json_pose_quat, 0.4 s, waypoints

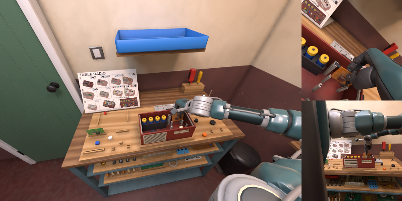R 426 -410 157, 14 -8 -99, 94 -31 16, 0, tips 16 42 123, 24 52 125, 6 52 124, -10 43 56, -22 42 51. Base. Head -31 40. Camera 124 -49 627, 66 -39 -64, -51 -86 0
{"arm": {"position": [0.426, -0.410, 0.157], "rotation": [0.075, 0.807, 0.584, 0.033], "gripper": 0.000, "thumb": [0.016, 0.042, 0.123], "index": [0.024, 0.052, 0.125], "middle": [0.006, 0.052, 0.124], "ring": [-0.010, 0.043, 0.056], "little": [-0.022, 0.042, 0.051]}, "base": [0.000, 0.000, 0.000], "head": [-0.532, 0.694]}

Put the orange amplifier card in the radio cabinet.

{"arm": {"position": [0.424, -0.412, 0.154], "rotation": [0.064, 0.815, 0.574, 0.046], "thumb": [0.022, 0.080, 0.098], "index": [0.018, 0.029, 0.112], "middle": [0.004, 0.032, 0.111]}}
